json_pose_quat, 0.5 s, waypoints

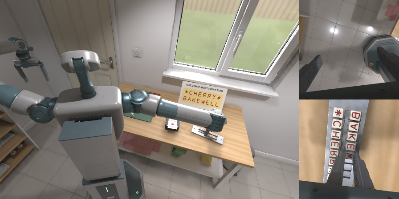R 108 -828 38, 0 0 -100, -79 61 0, 18. L 474 439 457, 0 0 -100, 0 -100 0, 128. Base. Camera -543 -174 1112, 72 -16 -67, -18 -98 4
{"right": {"position": [0.108, -0.828, 0.038], "rotation": [0.001, 0.440, -0.898, 0.000], "gripper": 0.018}, "left": {"position": [0.474, 0.439, 0.457], "rotation": [0.000, -1.000, 0.000, 0.001], "gripper": 0.128}, "base": [0.000, 0.000, 0.000]}

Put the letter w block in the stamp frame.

{"right": {"position": [0.108, -0.828, 0.035], "rotation": [0.002, 0.437, -0.900, 0.000], "gripper": 0.033}, "left": {"position": [0.475, 0.438, 0.457], "rotation": [-0.001, -1.000, 0.000, 0.001]}}
